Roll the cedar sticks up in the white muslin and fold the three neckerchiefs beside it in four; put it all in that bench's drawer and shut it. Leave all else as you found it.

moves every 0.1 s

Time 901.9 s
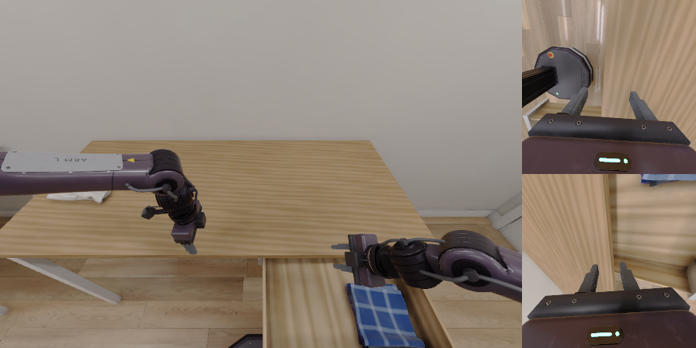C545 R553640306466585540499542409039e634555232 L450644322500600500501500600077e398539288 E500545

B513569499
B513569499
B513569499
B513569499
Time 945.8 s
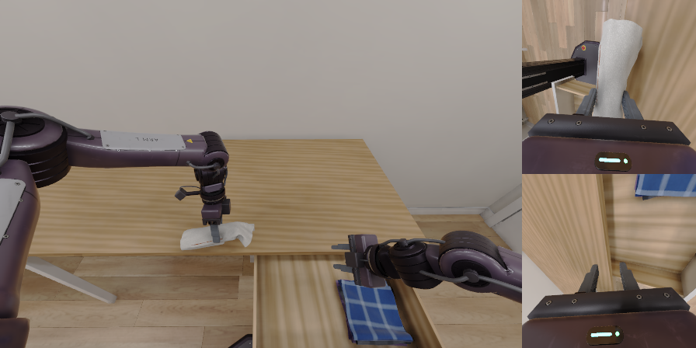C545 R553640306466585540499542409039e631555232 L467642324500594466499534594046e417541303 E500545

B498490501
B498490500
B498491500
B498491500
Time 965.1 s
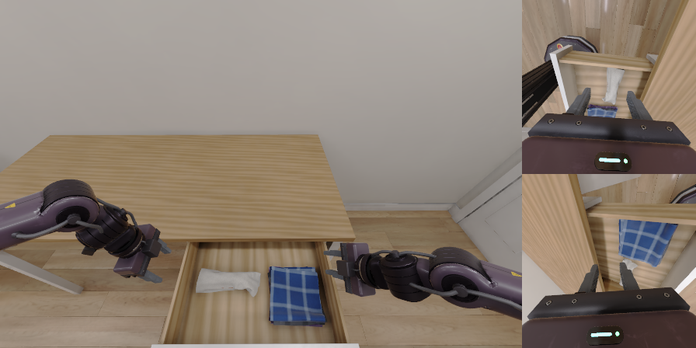C545 R546646303463582544500547412039e631555235 L433641301521598500499500600067e370551250 E500545

R468526479508497504500
R468526474509496504500
R472523466510494504500e495525518
R478518459510493504500e495528506
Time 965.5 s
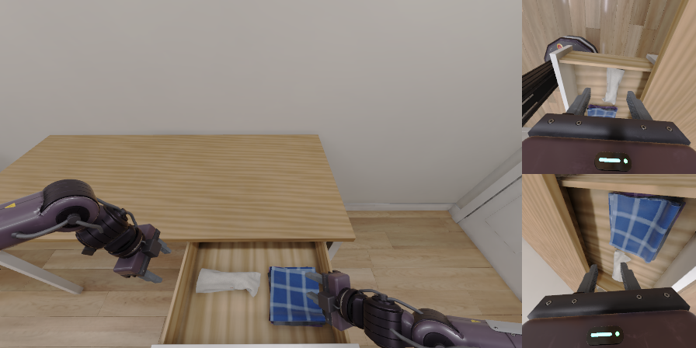C545 R533657290455574551504558419042e630563244 L433641301521598500499500600067e370551250 E500545

R484512453509492504500e495525497
R488507451509491503500e497520491
R490504450509491503500e497518488
R491503449509490504500e497515488
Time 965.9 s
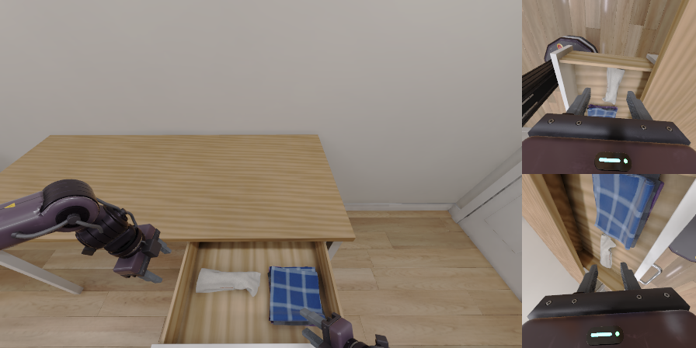C545 R527660269445564553511569428042e628573241 L433641301521598500499500600067e370551250 E500545

R492503449509490503500e496516487
R491505450509491503500e495519488
R488510454510492504500e490528488
R485516461511493505500e485535488
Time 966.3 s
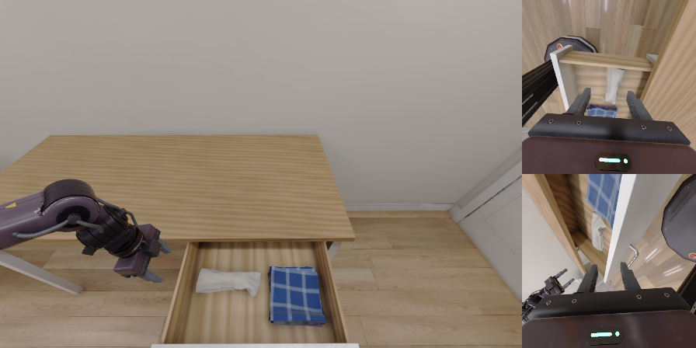C545 R523663248434553554516580441042e625582236 L433641301521598500499500600067e370551250 E500545

R482523472512495506500e478542489
R480528482513498506500
R479530491513500506500
R480531496512501506500
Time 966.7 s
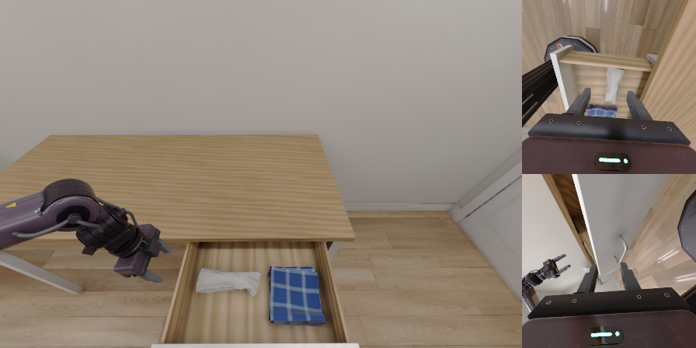C545 R514676242429534561509591459042e613602231 L433641301521598500499500600067e370551250 E500545

R481531498512502506500
R482529499511502506500
R486522499508501504500
R492515499505500502500e480511484
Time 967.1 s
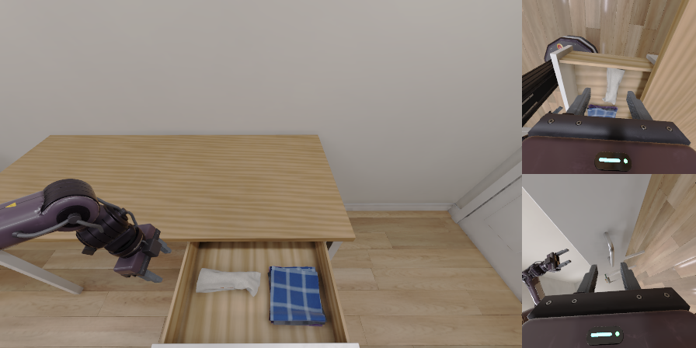C545 R506687242428519566501596473042e596616223 L433641301521598500499500600067e370551251 E500545

R497508499502500501500
hold
hold
hold
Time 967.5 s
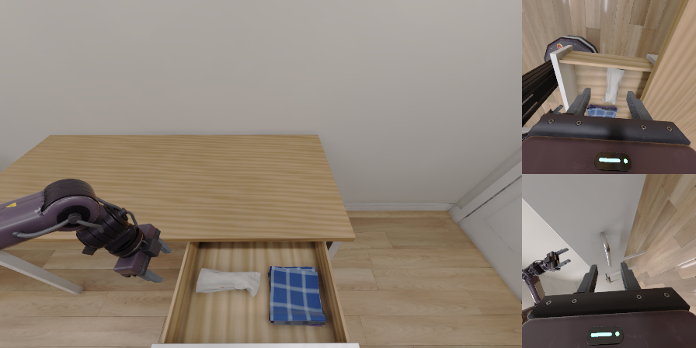C545 R506688242428518567500597474042e594616220 L433641301521598500499500600067e370551251 E500545

hold
hold
R502501500
hold
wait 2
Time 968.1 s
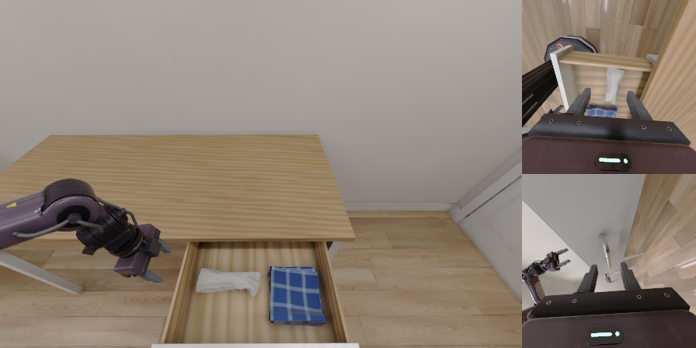C545 R506688242428518567500597474042e594616220 L433641301521598500499500600067e370551251 E500545

R497501503
R493502506501500500497
R488502510
R485503513500500500500
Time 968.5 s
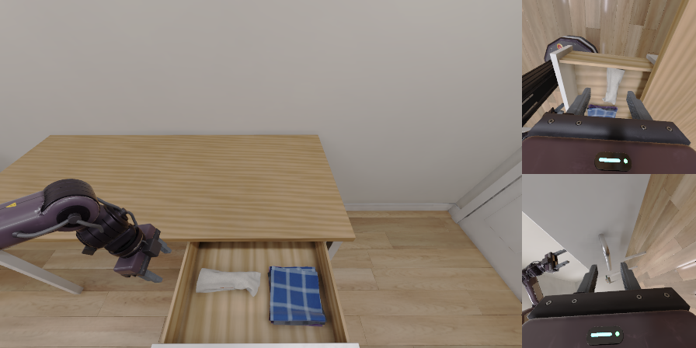C545 R503689245428518567500597475042e592618221 L433641301521598500499500600067e370551251 E500545

R484504514
R486504514
R489502511
R492501507
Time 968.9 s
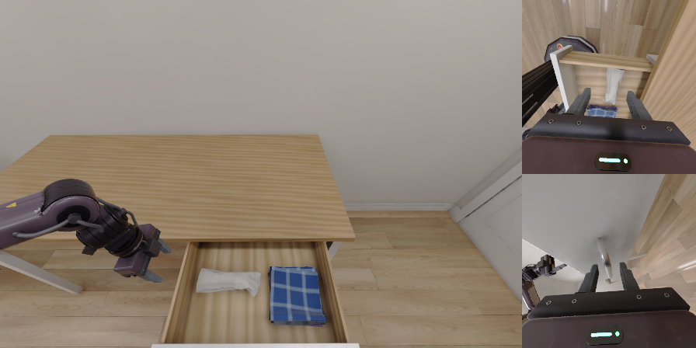C545 R496691251428518567500597474039e589620224 L433641301521598500499500600067e370551250 E500545

R496501503
hold
R500500499500500500497
hold
hold
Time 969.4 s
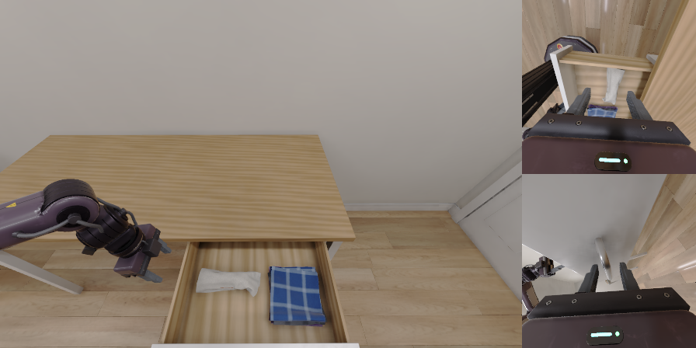C545 R495691252428518567500597474039e588620224 L433641301521598500499500600067e370551250 E500545

hold
hold
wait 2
R501499499500500500465
hold
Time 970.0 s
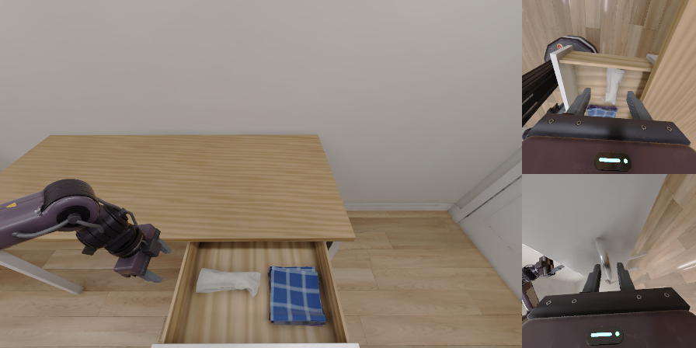C545 R495691252428518567500597474022e588620224 L433641301521598500499500600067e370551250 E500545

hold
hold
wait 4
R501500502
R501500506
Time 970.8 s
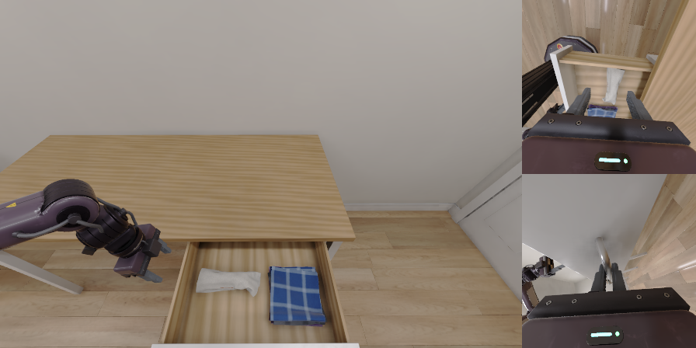C545 R495691252428518567500597474010e588620224 L433641301521598500499500600067e370551251 E500545

R501500514
R501500521
R501500526
R501500528
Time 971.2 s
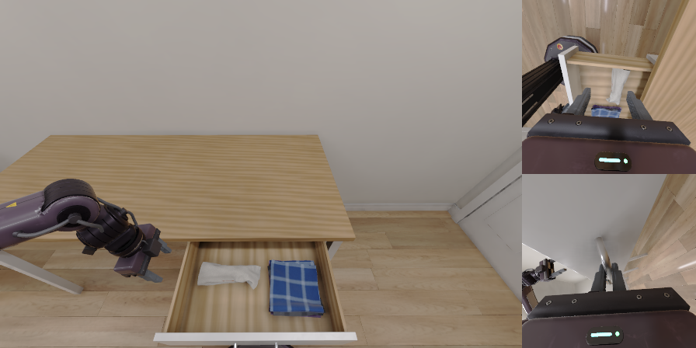C545 R495691259428518567500597474010e590620228 L433641302521598500499500600067e370551251 E500545

R501500530
R501500530
R501500529
R501500529
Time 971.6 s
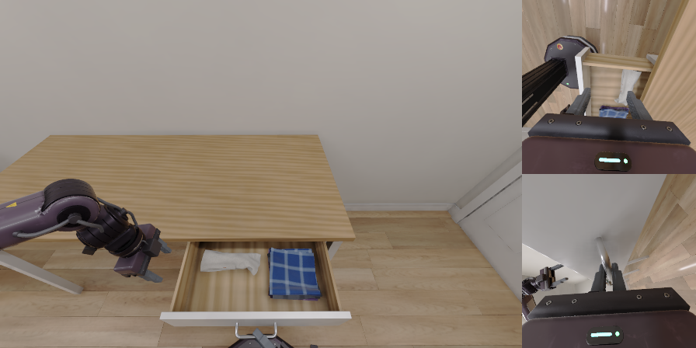C545 R495691270428518566500597474010e591619234 L433641302521598500499500600067e370551251 E500545

R501500529e500500516
R501500529e499500516
R501500529e499499514
R501500529
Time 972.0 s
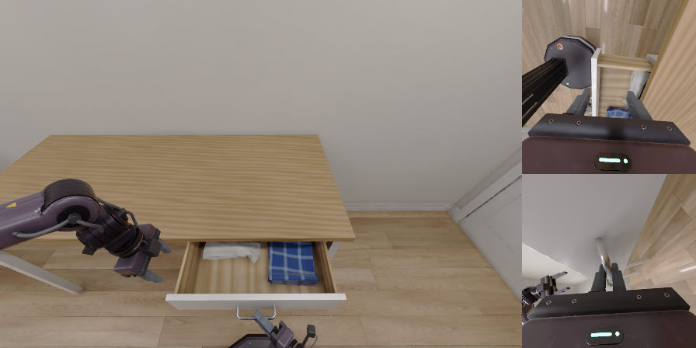C545 R495691283427518566500597474010e591619240 L433641301521598500499500600067e370551251 E500545

R501500529
R501500529
R501500529
R501500530
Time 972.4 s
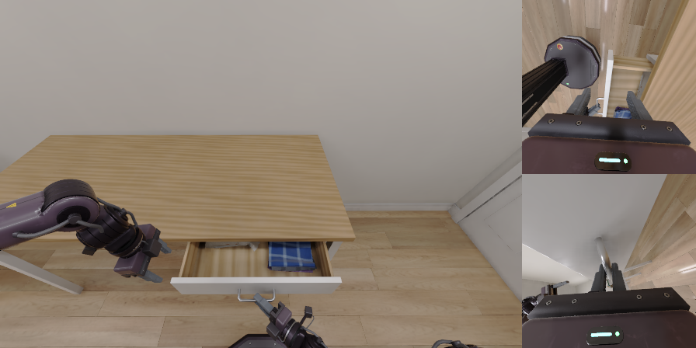C545 R495691293427518566500597474010e591618244 L433642301521598500499500600067e370551251 E500545

R501500529
R501500529
R501500529
R501500528
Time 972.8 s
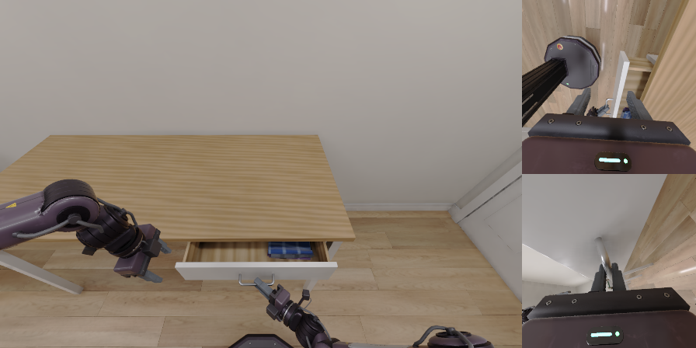C545 R496691307427518566500597474010e590618249 L433641301521598500499500600067e370551250 E500545

R501500528
R501500528
R501500526
R501500522e494499512
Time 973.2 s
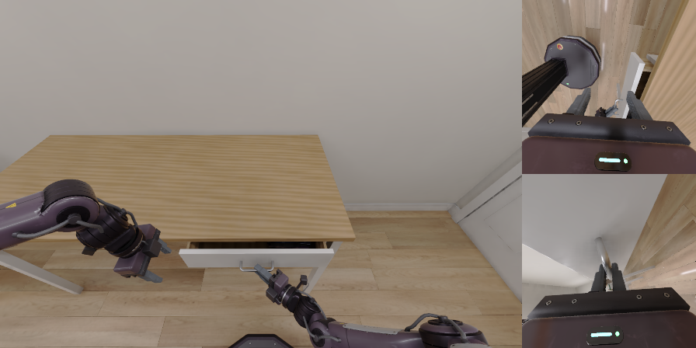C545 R496691318427518566500597474010e588618254 L433641301521598500499500600067e370551250 E500545

R501500515
R501500509
R501500505
hold
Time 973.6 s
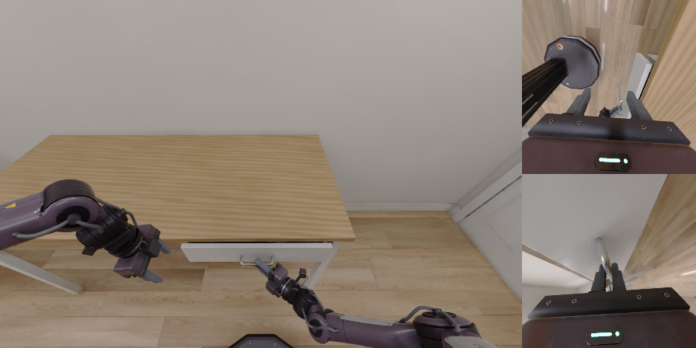C545 R496691322427518566500597474010e587618256 L433641301521598500499500600067e370551250 E500545

hold
R501500503
R501500506
R501500509
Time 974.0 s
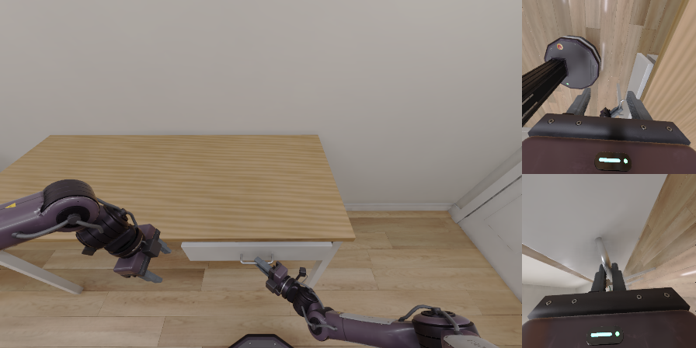C545 R496691324427518566500597474010e586618256 L433641301521598500499500600067e370551250 E500545

R501500509
R501500509
R501500509
R501500509
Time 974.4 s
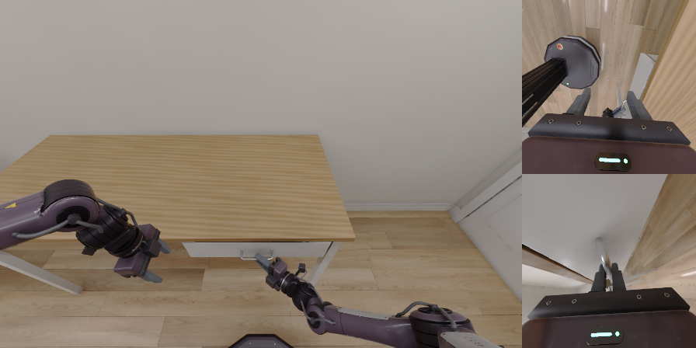C545 R496691327427518566500597474010e585618258 L433641301521598500499500600067e370551250 E500545

R501500507
hold
hold
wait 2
R501500505500501500510
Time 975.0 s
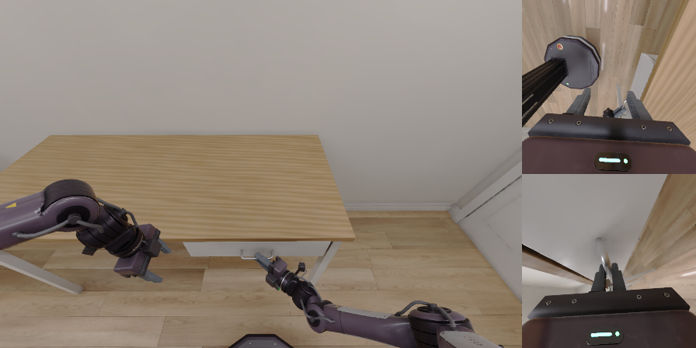C545 R496691328427518566500597474010e585618258 L433641301521598500499500600067e370551251 E500545

R501500504
R501500503500501500530
R500500500
hold
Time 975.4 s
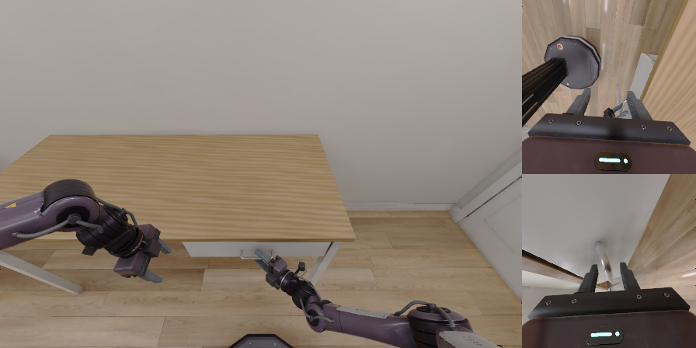C545 R496691328428518567500597474040e585618258 L433642301521598500499500600067e370551250 E500545

hold
hold
hold
R502499499
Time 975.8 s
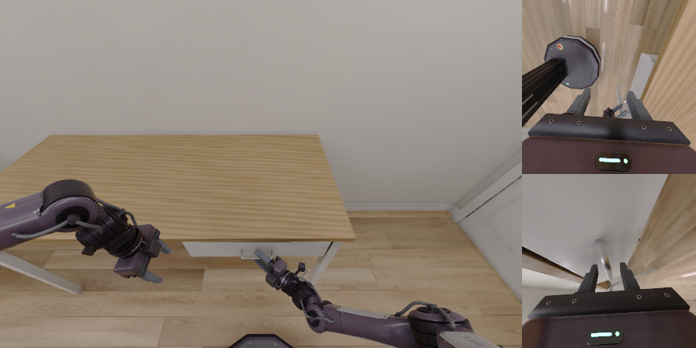C545 R496691328428518567500597474040e585618258 L433641301521598500499500600067e370551250 E500545

R505498495500500500503
R509497491500500500508
R515496485
R521495481501500500515
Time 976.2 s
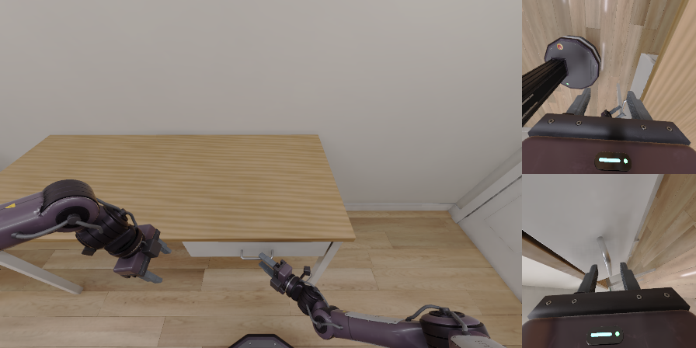C545 R501690323428518567500597474048e589616256 L433641301521598500499500600067e370551250 E500545

R523494478
R523493477500500500510
R525492476
R527492474500500501511
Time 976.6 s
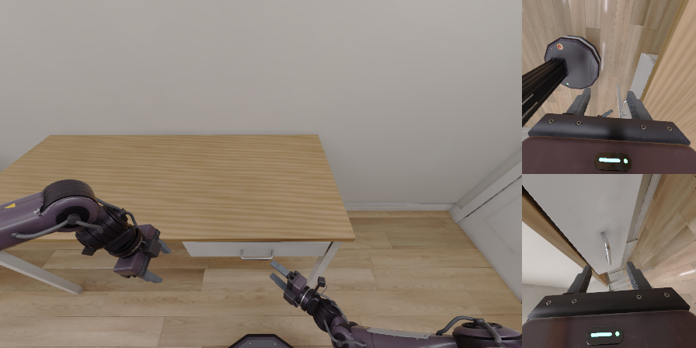C545 R512687313428519567500597474071e599612251 L433641301521598500499500600067e370551250 E500545

R528491473
R528490471501499500510e521485491
R528490472
R528490473500500500510
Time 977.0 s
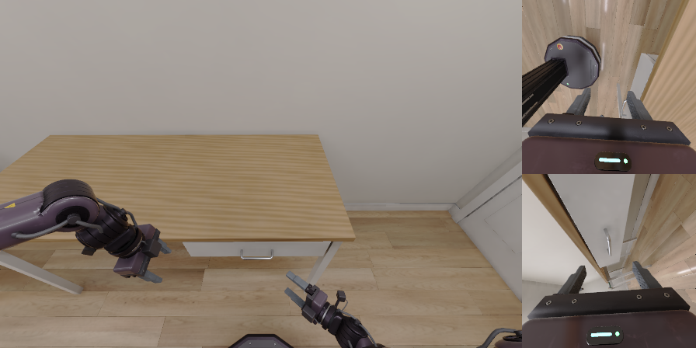C545 R524682301428518567501597474093e609605246 L433641301521598500499500600067e370551250 E500545

R527490473
R525491475500500501504
R518494481
R511496488
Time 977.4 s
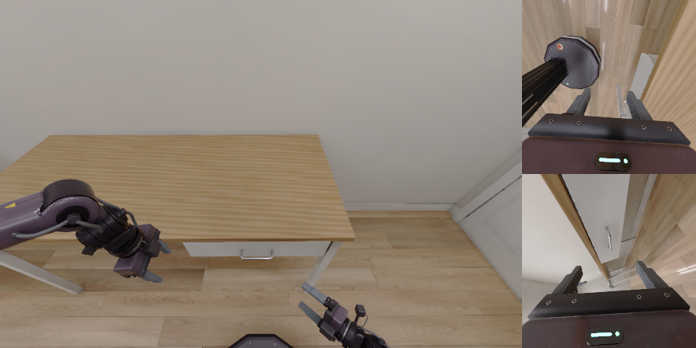C545 R533679291428518567500597474100e615598241 L433641301521598500499500600067e370551250 E500545

R505498494
hold
hold
hold
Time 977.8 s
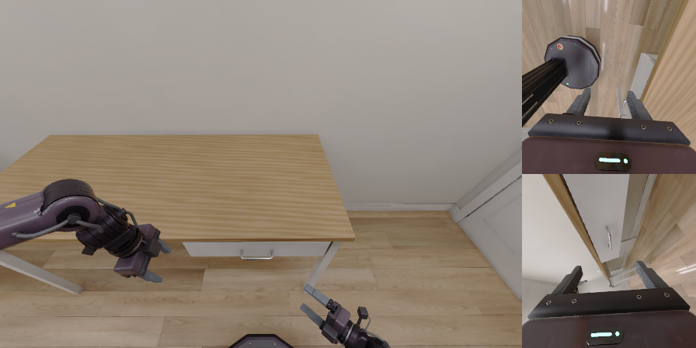C545 R534679290428518567500597474100e616598240 L433641301521598500499500600067e370551250 E500545

hold
hold
hold
hold
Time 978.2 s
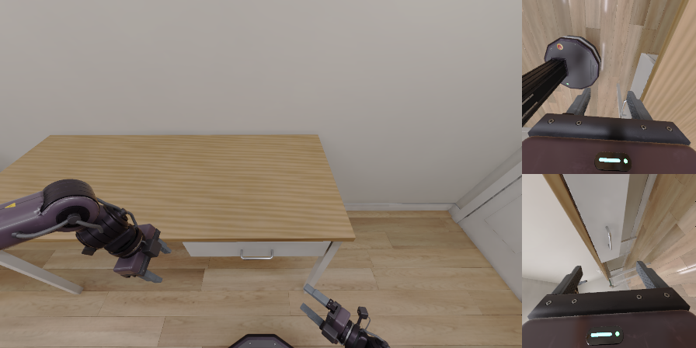C545 R534679291428518567500597474100e616598240 L433641301521598500499500600067e370551250 E500545

done
